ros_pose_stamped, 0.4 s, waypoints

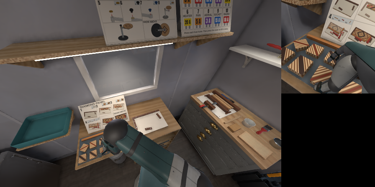R 175 549 67, -36 38 -86, 78 62 -5, 44, tips 15 7 124, 15 87 126, 6 43 74. Base. Camera 20 191 942, 69 15 -70, 21 -98 0
pose: {position: {x: 0.1749, y: 0.5491, z: 0.0672}, orientation: {x: -0.426, y: -0.864, z: -0.093, w: 0.253}}
gripper: {position: 0.0438}
thumb: {thumb_x: 0.0154, thumb_y: 0.0065, thumb_z: 0.1243}
index: {index_x: 0.0151, index_y: 0.0872, index_z: 0.1256}
middle: {middle_x: 0.0062, middle_y: 0.0434, middle_z: 0.0739}
base: {forward: 0.0000, left: 0.0000, turn_left: 0.000}

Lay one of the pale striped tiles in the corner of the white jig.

pose: {position: {x: 0.1749, y: 0.5496, z: 0.0453}, orientation: {x: -0.425, y: -0.864, z: -0.093, w: 0.253}}
gripper: {position: 0.0435}
thumb: {thumb_x: 0.0153, thumb_y: 0.0067, thumb_z: 0.1240}
index: {index_x: 0.0152, index_y: 0.0871, index_z: 0.1248}
middle: {middle_x: 0.0062, middle_y: 0.0434, middle_z: 0.0737}
